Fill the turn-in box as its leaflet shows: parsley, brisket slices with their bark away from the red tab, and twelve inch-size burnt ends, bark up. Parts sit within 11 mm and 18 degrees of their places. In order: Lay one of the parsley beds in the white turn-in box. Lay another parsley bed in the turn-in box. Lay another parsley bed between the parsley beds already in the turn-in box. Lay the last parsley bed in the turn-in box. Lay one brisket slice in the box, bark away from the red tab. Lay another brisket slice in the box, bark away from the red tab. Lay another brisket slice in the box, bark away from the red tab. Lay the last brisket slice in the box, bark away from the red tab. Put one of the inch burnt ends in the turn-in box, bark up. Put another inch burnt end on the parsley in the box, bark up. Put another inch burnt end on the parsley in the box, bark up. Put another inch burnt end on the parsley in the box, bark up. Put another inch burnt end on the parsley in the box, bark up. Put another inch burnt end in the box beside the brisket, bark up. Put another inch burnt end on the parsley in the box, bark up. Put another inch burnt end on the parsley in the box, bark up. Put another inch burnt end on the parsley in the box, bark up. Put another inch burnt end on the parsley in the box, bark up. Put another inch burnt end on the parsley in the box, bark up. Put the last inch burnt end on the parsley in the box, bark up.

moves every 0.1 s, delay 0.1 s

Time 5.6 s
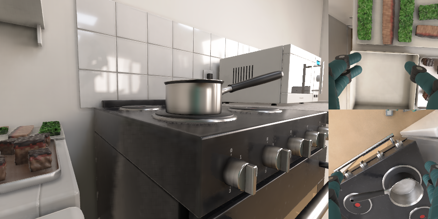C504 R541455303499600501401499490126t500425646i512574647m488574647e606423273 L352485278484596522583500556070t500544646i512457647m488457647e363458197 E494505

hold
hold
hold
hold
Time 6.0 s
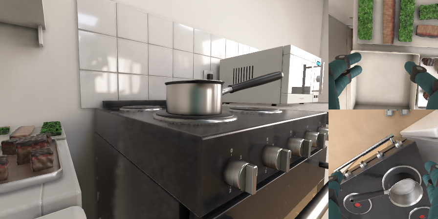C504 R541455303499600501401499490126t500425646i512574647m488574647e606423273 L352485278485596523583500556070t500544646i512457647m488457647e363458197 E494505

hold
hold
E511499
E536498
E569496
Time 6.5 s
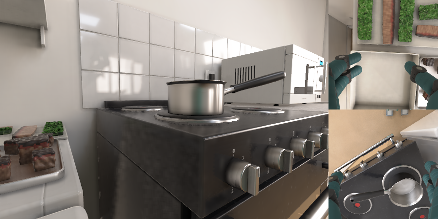C504 R545455301499600501400499495126t500425646i512574647m488574647e608423268 L355485285486596523585500552070t500544646i512457647m488457647e362458203 E496504

E601494
E623492
E631491
E624492
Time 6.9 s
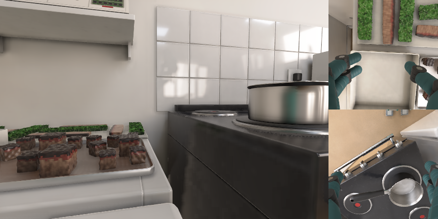C502 R578456265500600501412499548126t500425646i512574647m488574647e615424204 L409486352500596527600500500070t500544646i512457647m488457647e372459278 E528502

E602493
E569495
hold
hold
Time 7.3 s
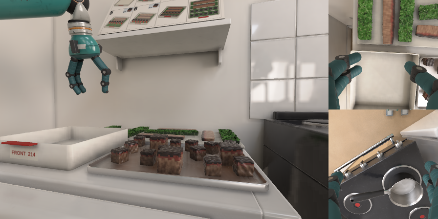C501 R587457240500600501430499571126t500425646i512574647m488574647e604424172 L449487373508596526596500471070t500544646i512457647m488457647e393459313 E545501

hold
hold
hold
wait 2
R499496500e507507506 L502492500501501498500e497484493
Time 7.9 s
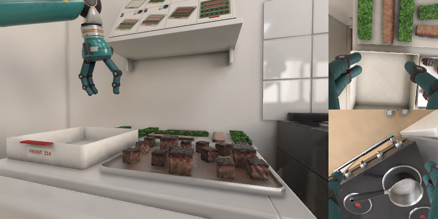C501 R587456239500600501431499572126t500425646i512574647m488574647e603424170 L452486373509596526595500469070t500544646i512457647m488457647e394460315 E546501

R499488499500500499500e515513515 L510470501505502493500e495459483
R500481498501500499500e516512518 L513457501507503491500e495444478
R500480499e509500512 L509466500e498438478
R500485500e502490505 L498491499498499501500e505440481
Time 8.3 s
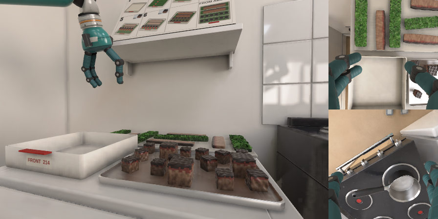C501 R586456238501600502431499572126t500425646i512574647m488574647e608435175 L455479373518593533594494466070t500544646i512457647m488457647e392445306 E546501

R501494502499500501500e500493502 L488519499493497508500e513449487
R502501502 L487525500493498508500e514470494
L494512500497499504500
R500499500
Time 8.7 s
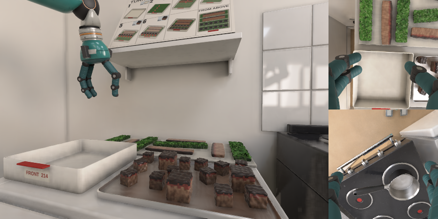C501 R586458238500600501431499572126t500425646i512574647m488574647e608436175 L451488373509596526595500469070t500544646i512457647m488457647e396434302 E546501

hold
hold
L500501500 E500498
E500496
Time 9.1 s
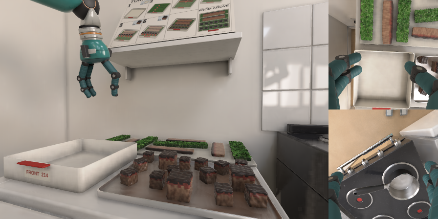C501 R586458238500600501431499572126t500425646i512574647m488574647e608436175 L451488372508596526595500469070t500544646i512457647m488457647e396434302 E546501

E500495
hold
hold
hold
hold
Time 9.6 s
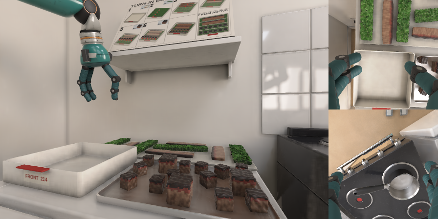C500 R586458238500600501431499572126t500425646i512574647m488574647e608437176 L451488373508596526595500469070t500544646i512457647m488457647e396434302 E546500

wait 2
L499502501499500500500t500499500i500501500m500501500
L495514504493500502500t500495500i500505500m500505500
L490528508487500504500
L488540516485500505500t500495500i500505500m500505500
L488546524487500504500t500499500i500501500m500501500
